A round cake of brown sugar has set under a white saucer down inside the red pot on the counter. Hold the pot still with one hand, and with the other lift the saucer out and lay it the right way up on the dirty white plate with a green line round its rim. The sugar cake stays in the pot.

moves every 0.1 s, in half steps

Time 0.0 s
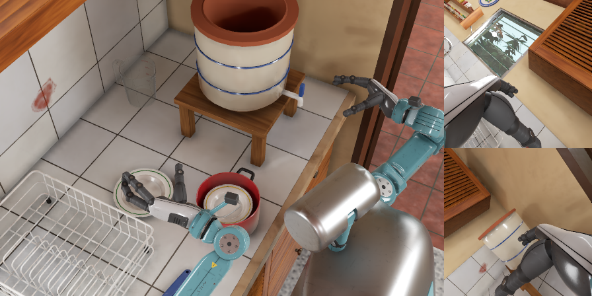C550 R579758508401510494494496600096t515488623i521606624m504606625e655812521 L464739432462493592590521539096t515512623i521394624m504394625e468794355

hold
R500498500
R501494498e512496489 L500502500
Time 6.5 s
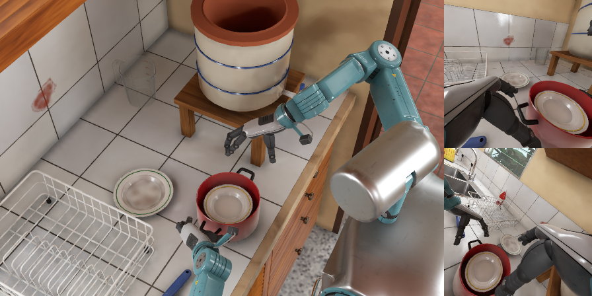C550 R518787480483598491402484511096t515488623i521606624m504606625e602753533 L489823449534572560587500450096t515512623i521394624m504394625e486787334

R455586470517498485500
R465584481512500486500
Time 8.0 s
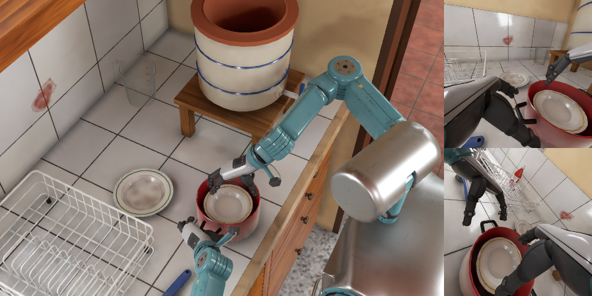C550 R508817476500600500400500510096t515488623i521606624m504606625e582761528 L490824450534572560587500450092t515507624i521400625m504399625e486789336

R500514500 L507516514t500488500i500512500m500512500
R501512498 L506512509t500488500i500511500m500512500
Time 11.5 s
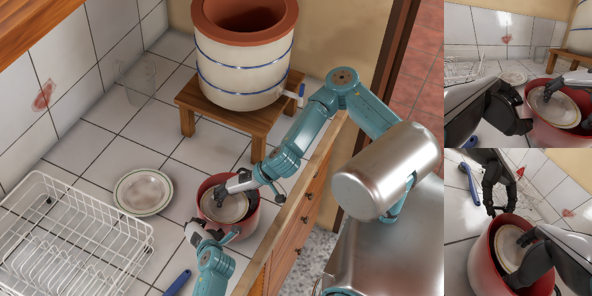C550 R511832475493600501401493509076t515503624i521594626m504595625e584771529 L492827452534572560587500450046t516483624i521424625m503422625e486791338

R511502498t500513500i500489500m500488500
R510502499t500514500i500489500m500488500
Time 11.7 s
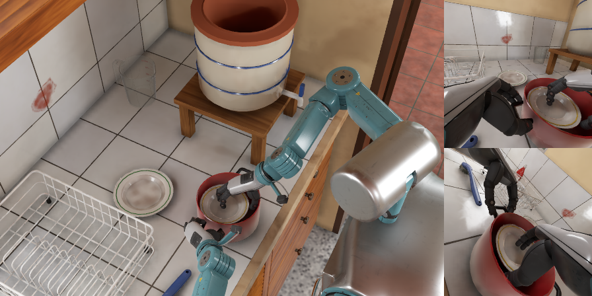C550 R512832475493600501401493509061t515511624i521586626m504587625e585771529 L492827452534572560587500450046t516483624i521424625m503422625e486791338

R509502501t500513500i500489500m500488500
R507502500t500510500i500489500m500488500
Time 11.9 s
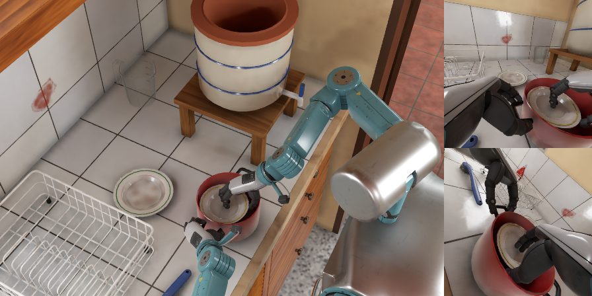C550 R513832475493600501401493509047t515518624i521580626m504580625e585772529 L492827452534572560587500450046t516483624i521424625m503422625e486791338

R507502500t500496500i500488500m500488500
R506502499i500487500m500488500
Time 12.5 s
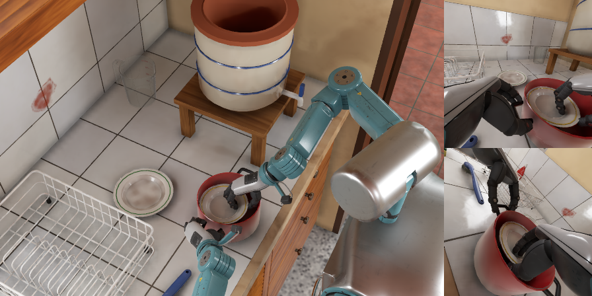C550 R515833475494600501401494509020t515530623i521563624m504568624e586772530 L492827452534572560587500450045t515483624i521424625m503422625e486791338

Rm500493498
Rt502520493i500490497m500494499
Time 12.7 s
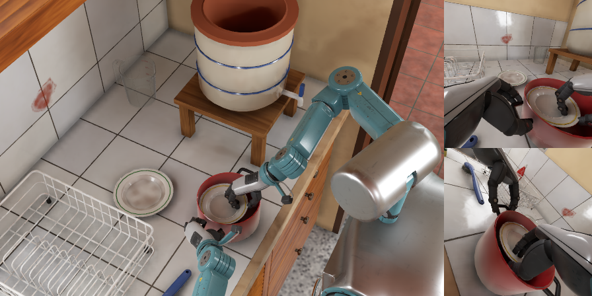C550 R515833475494600501401494509016t515532622i520561623m504564623e586772530 L492827452534572560587500450045t515483624i521424625m503422625e486791338

Rm500496500 Lt499485498m501506499
R497500501
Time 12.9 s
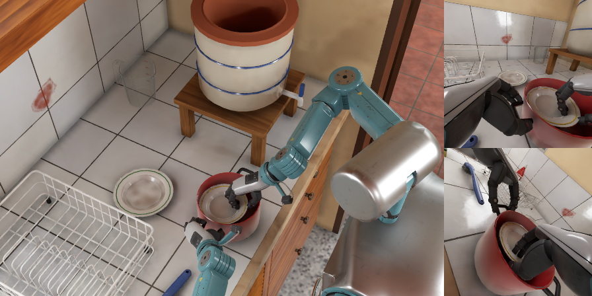C550 R515832475493600501401493509016t515532623i521561623m504564624e586772530 L492827452534572560587500450045t515483624i521424625m504422626e486791338

R496498499t502520493i499489497m500496499
R494492501501500503500
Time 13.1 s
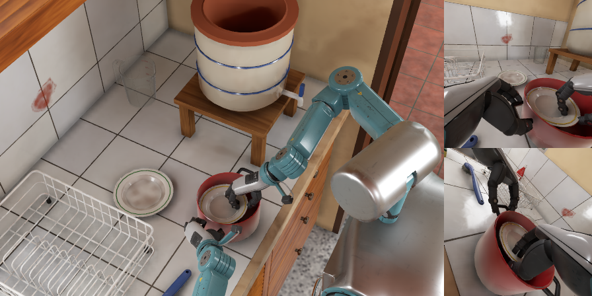C550 R515832475493600501401493509015t515532623i521561624m504564624e587772530 L492827452534572560587500450045t515483625i521424625m504421626e486791338

R493484500500500507500
R490476501501500513500t503521493i500487496m500494499
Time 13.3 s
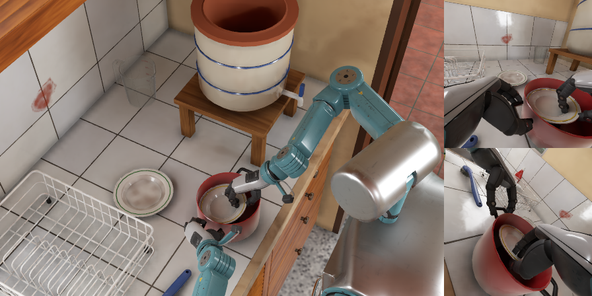C550 R514830475489599501401489509009t515537621i521560624m504562623e587772530 L492827452534572560587500450045t515483625i521424625m504421626e486791338

R490472501502500516500i500486495
R490468501501500520500t502512496i499486495m500494499
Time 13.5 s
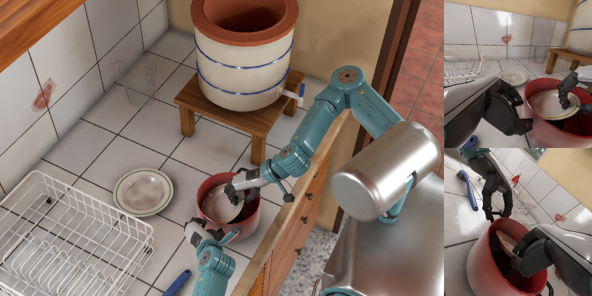C550 R513827475483599502402483509001t516543620i521557623m504560623e588772530 L492827452534572560587500450045t515483625i521424625m504421626e486791338

R489460502502500523500i499487495m500494498e513494506
R489450502503500521500t501510496i499487495m500494498e509488504
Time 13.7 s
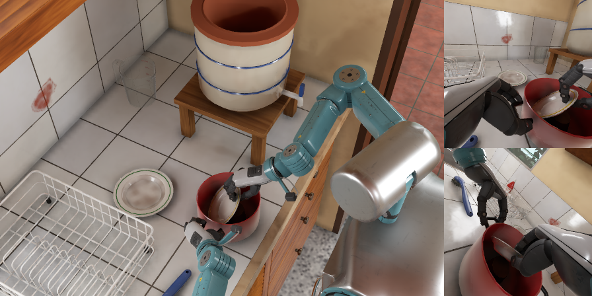C550 R511822475475597502404475509000t516543620i520557623m504559624e590772531 L492827452534572560587500450046t515483625i521424625m504421626e486791338

R490440501502500516500t501511497i500487495e507476504
R492430502501500510500i500486494m501494498
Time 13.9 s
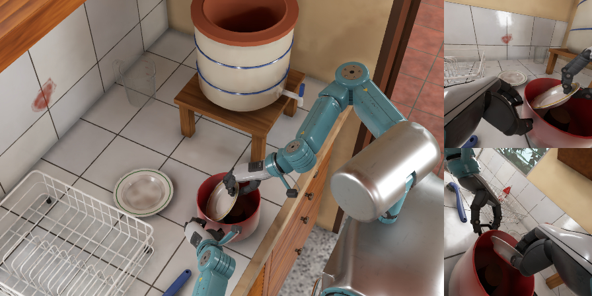C550 R510816475470595503405470509000t516543621i521557624m504559624e590769531 L492827452534572560587500450045t515483625i521424625m504421626e486791338

R492422502t501512496i499485494
R492414502501500503500m501492497
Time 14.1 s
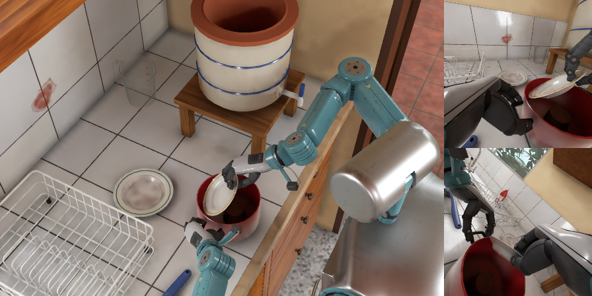C550 R509807476469595503405469509000t515543621i521556624m505559624e591765532 L492827452534572560587500450045t515483625i521424625m504421626e486791338

R489404502
R472412510t502513495i500484493e494446491
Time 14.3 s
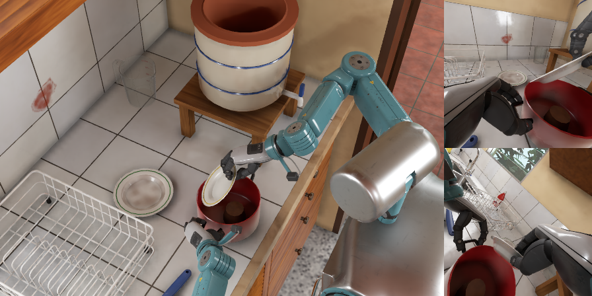C550 R508797476468595503406468509000t515542621i520556624m505557624e591760531 L492827452534572560587500451045t515483625i521424625m504421626e486791338

R441436520e480458487
R414466527499500497500e462480482
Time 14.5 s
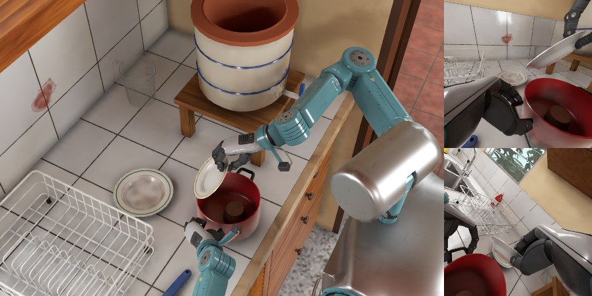C550 R500792478469595503405469509000t516542622i521555624m505558624e589755530 L492827452534572560587500451045t515483625i521424625m504421626e486791338

R401490532e452494478
R397506535499500497500
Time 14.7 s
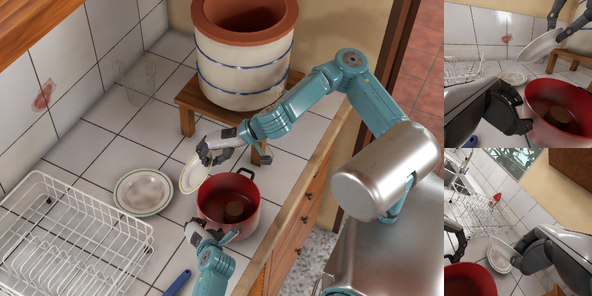C550 R490791482470596503405470509000t516542622i521555624m505558624e584754528 L492827452534572560587500450045t515483625i521424625m504421626e486791338

R397514535
R398522533501500498500
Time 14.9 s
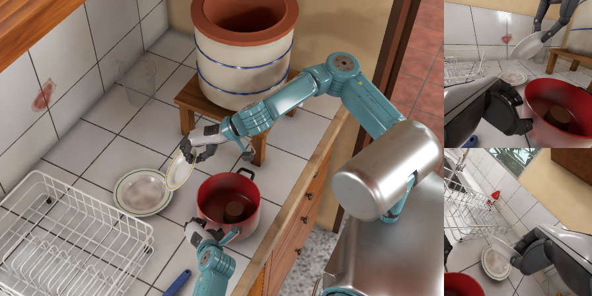C550 R479793485472596503405472509000t516542622i521555624m505558624e578755525 L492827452534572560587500450045t515483625i521424625m504421626e486791338

R400528531
R406536529500500500500e445516463
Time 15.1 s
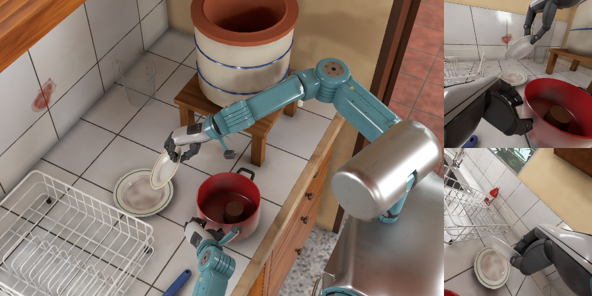C550 R469796489473596503404473509000t516542622i521555624m505557624e572757521 L492827452534572560587500450045t515483625i521424625m504421626e486791338

R417544524
R425546522
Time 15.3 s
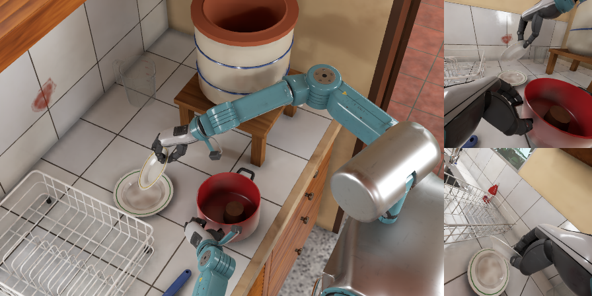C550 R461800491473596502404473509000t516542622i521555624m505557624e566759517 L492827452534572560587500450045t515483625i521424625m504421626e486791338

R434546519
R443544517
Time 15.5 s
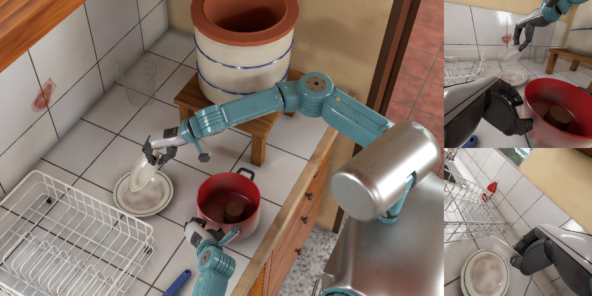C550 R454805493473596502404473509000t516542622i521555624m505557624e561762513 L492827452534572560587500451045t515483625i521424625m504421626e486791338

R449540514
R455534513
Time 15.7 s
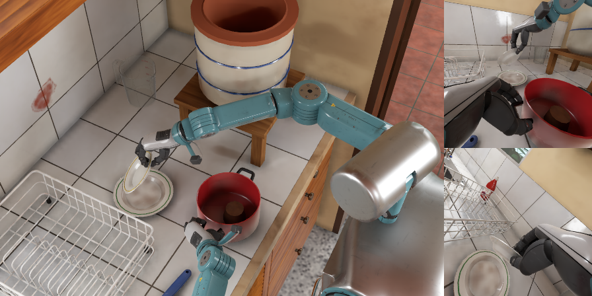C550 R449809495473596502404473509000t516542622i521555624m505557624e557765509 L492827452534572560587500450045t515483625i521424625m504421626e486791338

R461530512
R467524509
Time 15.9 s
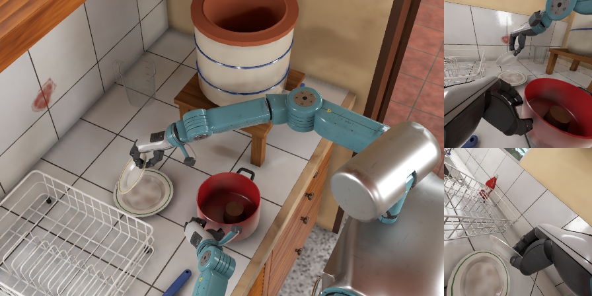C550 R445812496473596502404473509000t516542622i521555624m505557624e554767505 L492827452534572560587500450045t515483625i521424625m504421626e486791338

R474520507
R482514505
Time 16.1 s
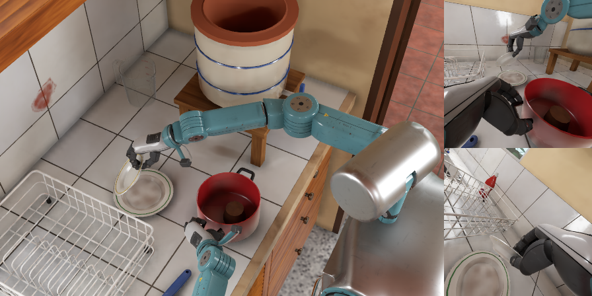C550 R443813496473596502404473509000t516542622i521555624m505557624e552769502 L492827452534572560587500450045t515483625i521424625m504421626e486791338

hold
R497500501
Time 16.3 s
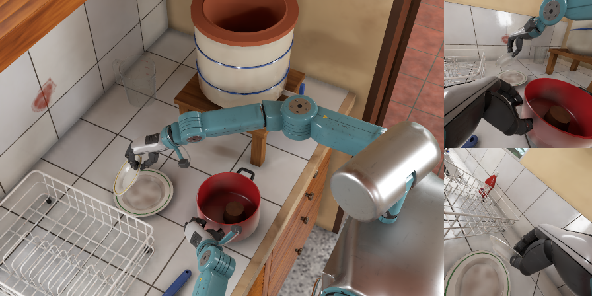C550 R442814496472596502404472509000t516542622i521555624m505557624e551770500 L492827452534572560587500450045t515483625i521424625m504421626e486791338

hold
hold
